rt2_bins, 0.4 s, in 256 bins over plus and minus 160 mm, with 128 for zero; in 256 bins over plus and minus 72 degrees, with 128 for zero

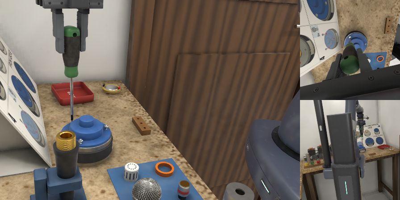R 557 -64 228, 0 0 -100, -79 -62 0, 32. Camera 401 496 392, -1 -91 -42, -99 -3 11

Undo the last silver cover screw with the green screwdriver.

0 127 128 128 128 128 41 201
